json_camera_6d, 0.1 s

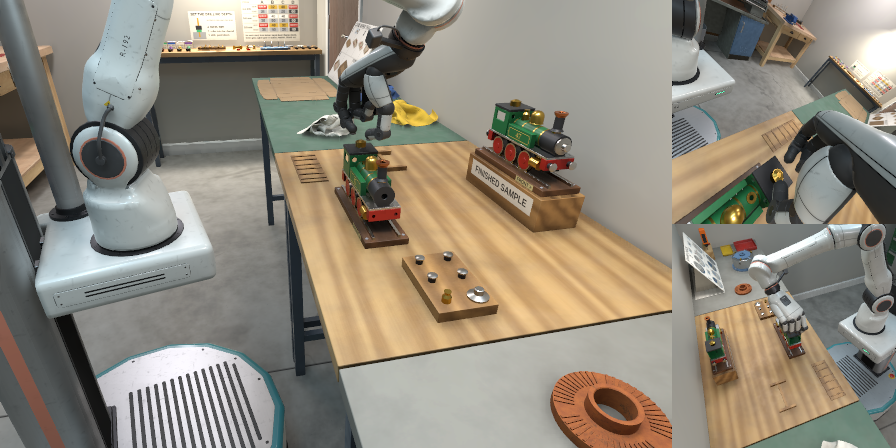R 53 -175 873, -1 87 49, -62 -39 68, 17, tips 24 40 154, 24 94 157, 9 61 105, -14 57 94, -31 55 85. Base. Camera 1260, 1 -88 -48
{"arm": {"position": [0.053, -0.175, 0.873], "rotation": [-0.786, 0.294, -0.543, -0.618, -0.388, 0.684], "gripper": 0.017, "thumb": [0.024, 0.040, 0.154], "index": [0.024, 0.094, 0.157], "middle": [0.009, 0.061, 0.105], "ring": [-0.014, 0.057, 0.094], "little": [-0.031, 0.055, 0.085]}, "base": [0.000, 0.000, 0.000]}

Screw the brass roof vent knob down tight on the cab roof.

{"arm": {"position": [0.053, -0.172, 0.875], "rotation": [-0.786, 0.294, -0.543, -0.618, -0.388, 0.684], "gripper": 0.017, "thumb": [0.024, 0.039, 0.154], "index": [0.024, 0.094, 0.157], "middle": [0.009, 0.062, 0.104], "ring": [-0.014, 0.058, 0.093], "little": [-0.030, 0.055, 0.084]}, "base": [0.000, 0.000, 0.000]}
